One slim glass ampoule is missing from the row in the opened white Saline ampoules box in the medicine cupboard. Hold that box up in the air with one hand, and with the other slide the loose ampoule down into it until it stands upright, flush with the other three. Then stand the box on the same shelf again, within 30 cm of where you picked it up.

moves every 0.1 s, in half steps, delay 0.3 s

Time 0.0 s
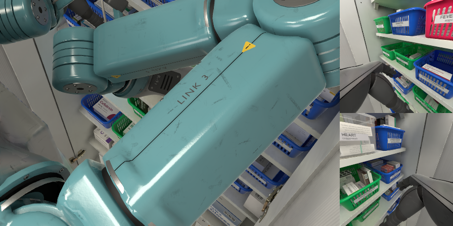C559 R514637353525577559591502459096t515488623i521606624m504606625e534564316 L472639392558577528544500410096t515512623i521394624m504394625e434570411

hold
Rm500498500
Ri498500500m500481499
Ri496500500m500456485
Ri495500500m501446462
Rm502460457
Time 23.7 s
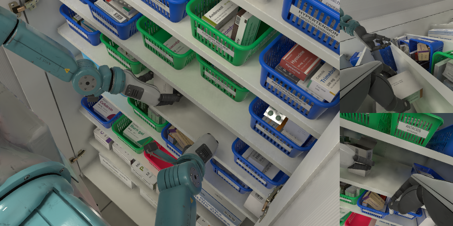C559 R522729365484591538580490559000t516536625i517554626m507544568e502661265 L507721408561544566426500568063t515494624i521416625m504415625e410647397

L444500439
R500500500500502500500 L444500441
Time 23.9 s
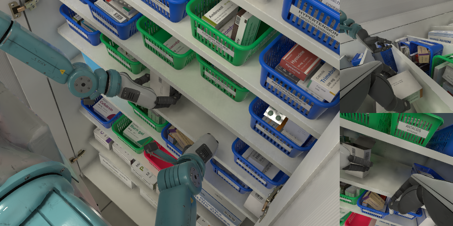C559 R522730365484591538580490559000t516536625i517554626m507544568e502661265 L504721404561544566426500568063t515494624i521416625m504415625e406648397

R500500498500504502500 L446502443502500502500
R500500496499506506500 L454504444502502504500
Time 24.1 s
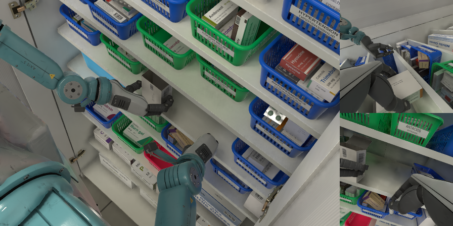C559 R522729365484591538580490559000t516536625i517554626m507544568e502661265 L499721398561544566426500568063t515494624i521416625m504415625e401649397

R499500494500514516500 L469510453501504514500
R501500490501522528500 L484518461502504524500e508498503
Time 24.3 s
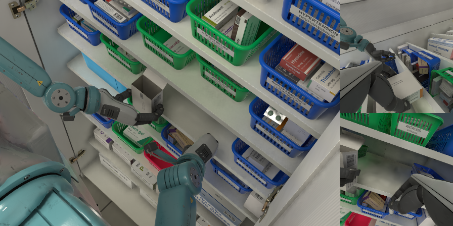C559 R522729365484591539581490558000t516536625i517554626m507544568e502661265 L493721392561544566426500568063t515494624i521416625m504415625e395650397

R499502486502530536500 L499524468503506532500e533492507
R498502484502534540500 L507526471506506536500e551490509
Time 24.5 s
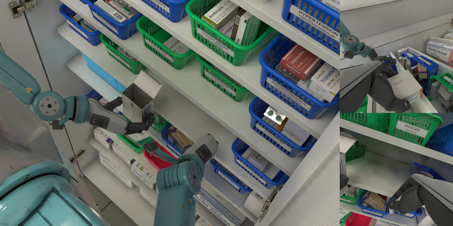C559 R522729365483591539582491557000t516536625i517554626m507544568e502661265 L488721386560544566427498568063t515494624i521416625m504415625e391651395

R496502482502534542500 L507526471506508538500e561486510
R498502482502534540500 L505528473506508538500e569484507
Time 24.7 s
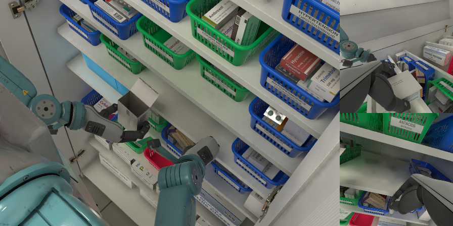C559 R522729364477589540587499550000t516536625i517554626m507544568e502661264 L486723382557549566428492569063t515494624i521416625m504415625e392651395

R498502482502536540500 L507526475504506538500
R496504482502536542500 L507528473504506538500
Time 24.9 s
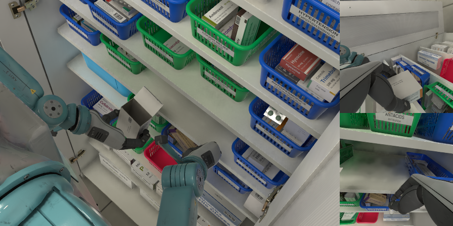C559 R522729362470585544591512539000t516536625i517554626m507544568e501661264 L486726379552555565431482570063t515494624i521416625m504415625e397650396

R496502482502536542500 L507528473504506540500
R496502482502536542500 L507528473504506540500
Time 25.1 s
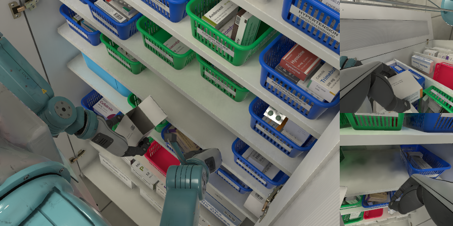C559 R521729361464579549593526527000t516536625i517554626m507544568e500661263 L486729376547560565437471572063t515494624i521416625m504415625e404649397

R494504483502536542500 L507528471504506538500
R494502483502534540500e495500492 L507530471504506538500
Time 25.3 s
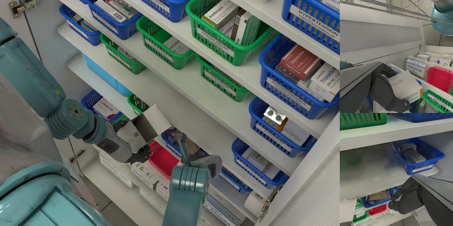C559 R521730359459573555590540515000t516536625i517554626m507544568e499662262 L487732373540564565443462573063t515494624i521416625m504415625e411647396

R494502483500534540500 L507528473504506538500e561496446
R496504482500532538500 L507524475503504534500e546504439
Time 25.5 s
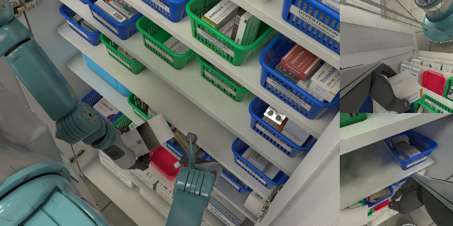C559 R520729357456566561584553504000t516536625i517554626m507544568e498662261 L488735370532568566451453573063t515494624i521416625m504415625e420645394

R495502488501524530500 L504520479503504526500e529508447
R495500492502516518500 L503512486502502518500e516508460
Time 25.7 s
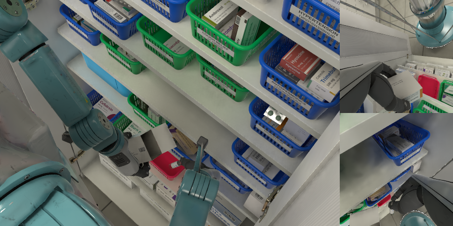C559 R519729356455559567575566494000t516536625i517554626m507544568e497662260 L488739367524571566460445573063t515494624i521416625m504415625e427644389

R498500496501508508500 L499506492501502510500
Rt500505498 L500502496
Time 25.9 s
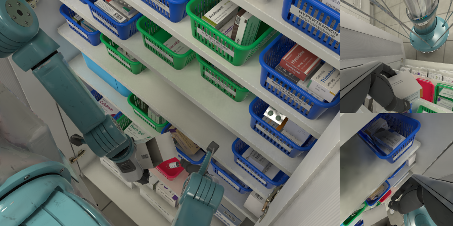C559 R519730354455552573564576485000t516536625i517554626m507544568e496662259 L489741365516572567469439573063t515494624i521416625m504415625e432644383

hold
hold
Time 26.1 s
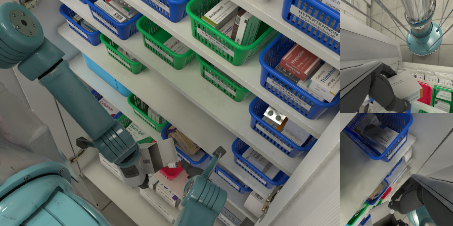C559 R518729353456548576557580482000t516536625i517554626m507544568e495662259 L489743363512573567474437573063t515494624i521416625m504415625e434645379

hold
hold
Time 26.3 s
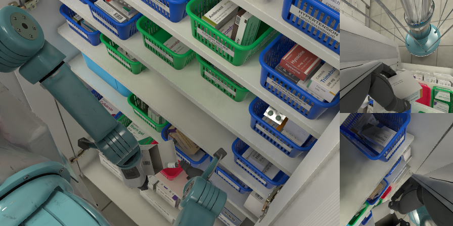C559 R518729353456548576556581481000t516536624i517554626m507544568e495662259 L489743363511573567475436573063t515494624i521416625m504415625e435645378

hold
R500500498
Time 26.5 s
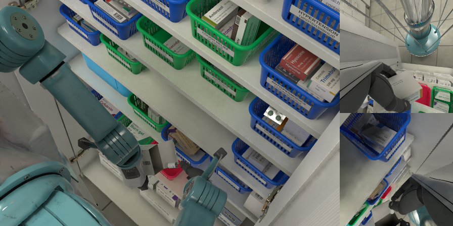C559 R518729353456548576556581481000t515536624i517554626m507544568e495662259 L489743363511573567475436573063t515494624i521416625m504415625e435645378

R500500498502502500500
hold
hold
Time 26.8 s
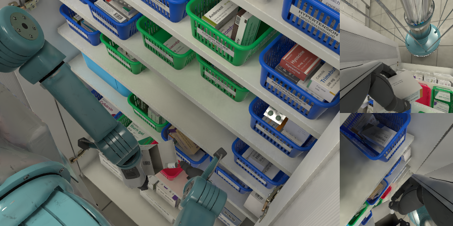C559 R518729353456548576556581481000t515536624i517554626m507544568e495662259 L489743363511573567475436573063t515494624i521416625m504415625e435645378

R500498500
hold
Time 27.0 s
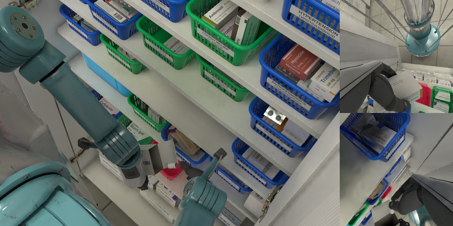C559 R518729353457548577556581481000t515536624i517554626m507544568e495662258 L489743363511573567475436573063t515494624i521416625m504415625e435645378

R500500498
R500500498502502500500
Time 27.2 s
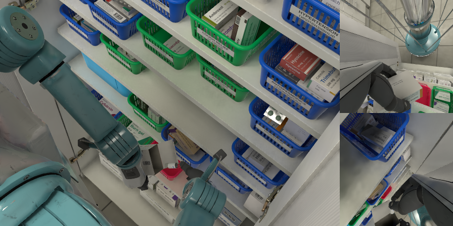C559 R518729353457547577556581481000t515536624i517554626m507544568e495662258 L489743363511573567475436573063t515494624i521416625m504415625e435645378

hold
R498500500
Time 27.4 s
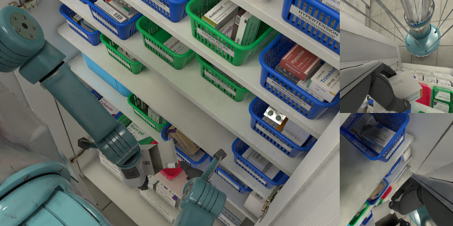C559 R518729353457547577556581481000t515536624i517554626m507544568e495662258 L489743363511573567475436573063t515494624i521416625m504415625e435645378

R496502500
R490506501
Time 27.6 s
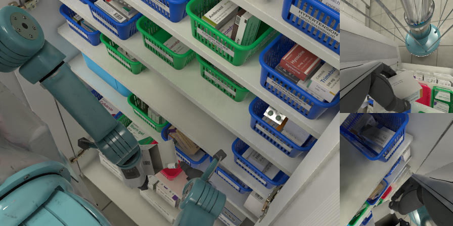C559 R518729353458547577556581481000t515536624i517554626m507544568e494662258 L489743363511573567475436573063t515494624i521416625m504415625e435645378

R482512504
R477516506
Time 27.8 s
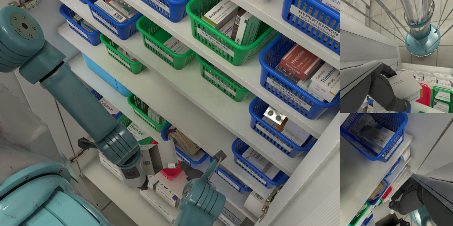C559 R518729353458547578556581482000t515536624i517554626m507544568e494662258 L489743363511573567475436573063t515494624i521416625m504415625e435645378

R473518507
R475520507
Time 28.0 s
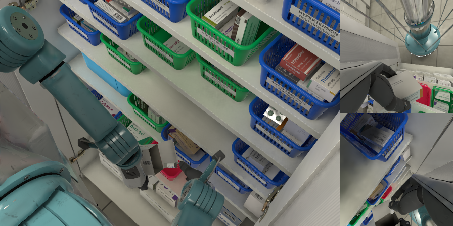C559 R517730353458547578556581482000t515536624i517554626m507544568e493662258 L489743363511573567475436573063t515494624i521416625m504415625e435645378

R477520506
R481518506
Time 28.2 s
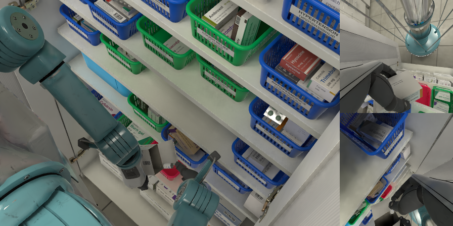C559 R515731353458547578556581482000t515536624i517554626m507544568e492663259 L489743363511573567475436573063t515494624i521416625m504415625e435645378

R482518504
R484516506e497502506
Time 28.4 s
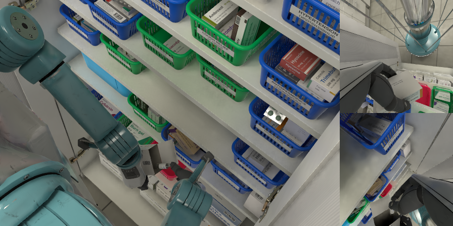C559 R512733354458547578556581481000t515536624i517554626m507544568e490663260 L489743363511573567475436573063t515494624i521416625m504415625e435645378

R484514504e502500504
R490510503e506500501
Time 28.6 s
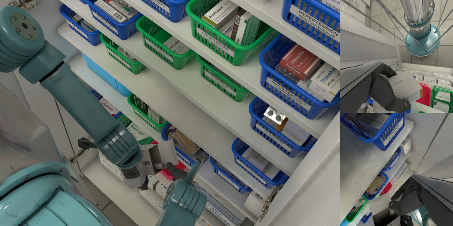C559 R510735355458547578556581481000t515536624i517554626m507544568e489664261 L489743363511573567475436573063t515494624i521416625m504415625e435645378

R494508501e508498499
Re506500499
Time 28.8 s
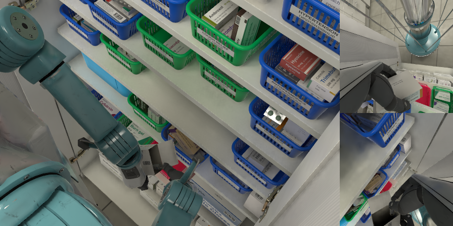C559 R508737355458547578556581482000t515536624i517554626m507544568e488664262 L489743363511573567475436573063t515494624i521416625m504415625e435645378

R498500500
hold
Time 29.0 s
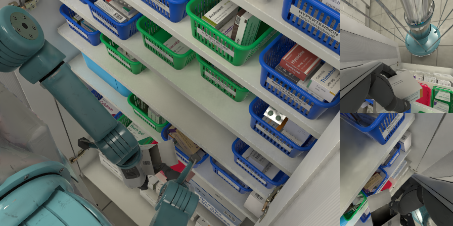C559 R507738356458547578556581482000t515536624i517554626m507544568e489664262 L489743363511573567475436573063t515494624i521416625m504415625e435645378

hold
Rt501504499
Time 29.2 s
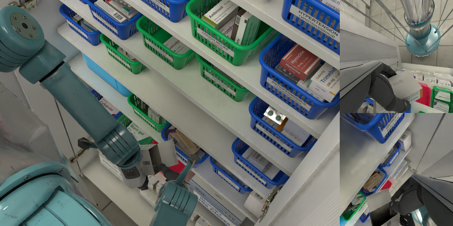C559 R507739355458547578556581481000t515536624i517554626m507544568e489664262 L489743363511573567475436573063t515494624i521416625m504415625e435645378

Rt501502500i500497499
Rt500501500i500500501
Rt500499500i500501500
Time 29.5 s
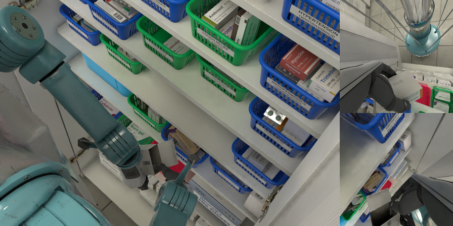C559 R506739355458547578556581481000t515536624i517554626m507544568e489664262 L489743363511573567475436573063t515494624i521416625m504415625e435645378

Rt500499500i500502500
Rt500497500i500504500
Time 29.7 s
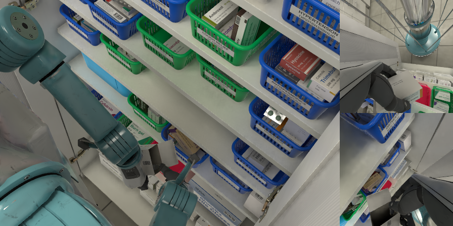C559 R506739355458547578556581481000t515536624i517554626m507544568e489664262 L489743363511573567475436573063t515494624i521416625m504415625e435645378

Rt500498499i499506500
Rt500493500i498516500m500500503
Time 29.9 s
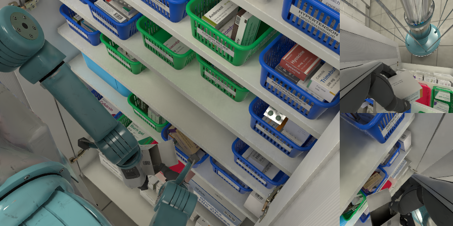C559 R506739355458547578556581482000t515536624i517555626m507544568e489664262 L489743363511573567475436573063t515494624i521416625m504415625e435645378

Rt500494500i498515500m500500504
Rt500497500i499508499m500500505
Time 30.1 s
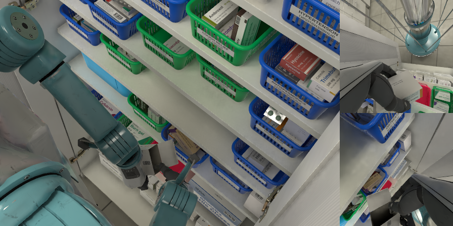C559 R506739355458547578556581482000t515534625i517553626m507544568e489664262 L489743363511573567475436573063t515494624i521416625m504415625e435645378

Rt500501500i500500499
hold
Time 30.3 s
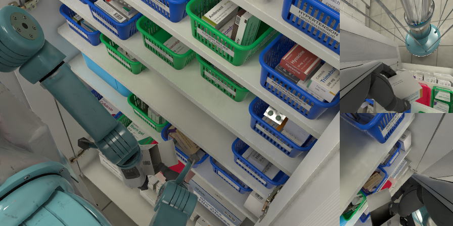C559 R506739355458547578556581482005t515531624i516558627m507544568e489664262 L489743363511573567475436573063t515494624i521416625m504415625e435645378

Rm500500501 Lt499493500i499505500m501502500
R502498500
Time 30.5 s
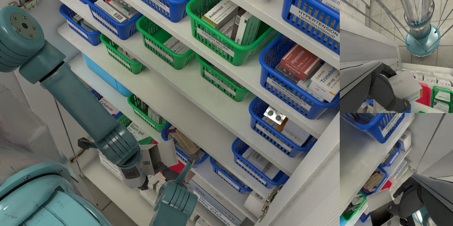C559 R506739355458547578556581482012t515528624i515567626m507544572e489664262 L489743363511573567475436573063t515494624i521416625m504415625e435645378

R506494497 L500500502
R507492493502502500500 L501498506501498494500e484510504
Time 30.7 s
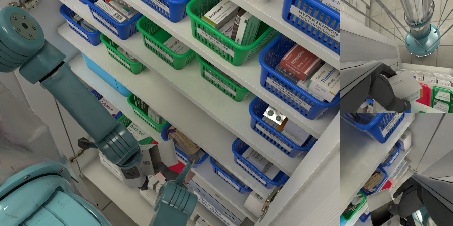C559 R506739355458547578556581482010t515529624i515565626m507544573e489664262 L489743363511573567475436573063t515494624i521416625m504415625e435645378

R507490491 L501496514505496487500e471516509
R505490493 L500494524510492479500e459522512
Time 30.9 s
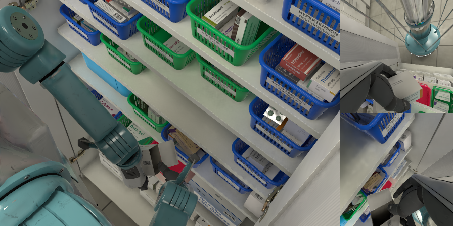C559 R507738355458547578556581482010t515530624i515564626m507544574e489664262 L489743363511573567475436573063t514494624i521416625m505415625e435645378

L501492534515490470500e455522517
L504490536517490466500
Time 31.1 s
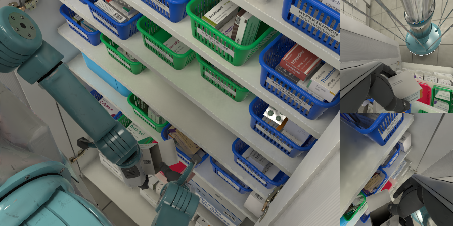C559 R508738355458546578556581482010t515530624i515564626m507544574e489664261 L489743364513572568473437572063t514494624i521416625m505415625e434646378

L506490536517490466500t501493500m500502500
L503492530515492470500
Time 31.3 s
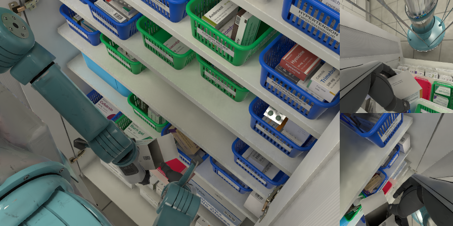C559 R508736354459546579556581482010t515530624i515564626m507544574e490663260 L489742367516568572465436569063t514494624i521416625m505415625e429648379

L502494522510496479500
L501496512505498487500
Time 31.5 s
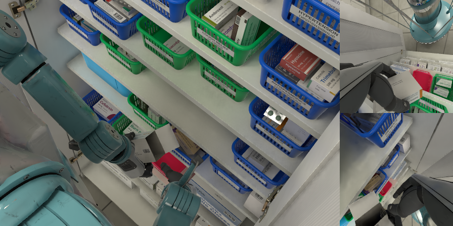C559 R508736354459546579556581482010t515530624i515564626m507544574e490663259 L490741371522561576455437563063t514494624i521416625m505415625e425650381

hold
L500500500502500498500
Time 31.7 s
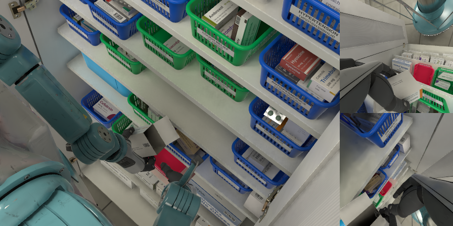C559 R508736354459546579556581482010t515530624i515564626m507544574e490663259 L490740374525555580447439559063t515494624i521416625m505415625e422652382

R502500500 L500500500
hold
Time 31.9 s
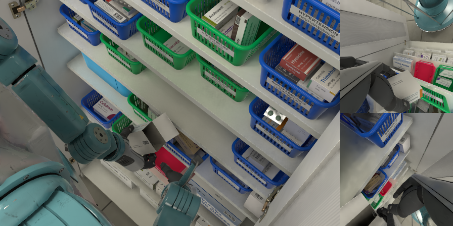C559 R508736354459546579556581482010t515530624i515564626m507544574e490663259 L490739375526553580444440558063t515494624i521416625m505415625e420652382

R500500500500500498500
L498496502498500496500
